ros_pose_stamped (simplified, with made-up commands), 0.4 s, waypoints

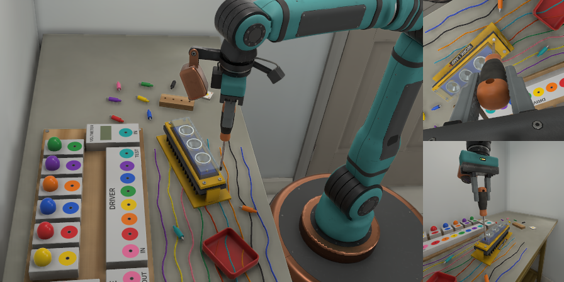R 543 190 251, 0 0 -100, 21 98 0, 30. Camera 772 1084 971, -17 -74 -65, -99 13 10
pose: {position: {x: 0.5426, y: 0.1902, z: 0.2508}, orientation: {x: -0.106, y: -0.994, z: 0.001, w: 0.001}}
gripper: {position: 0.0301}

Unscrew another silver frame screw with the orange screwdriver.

pose: {position: {x: 0.5409, y: 0.1901, z: 0.2514}, orientation: {x: -0.577, y: -0.817, z: 0.002, w: 0.000}}
gripper: {position: 0.0210}
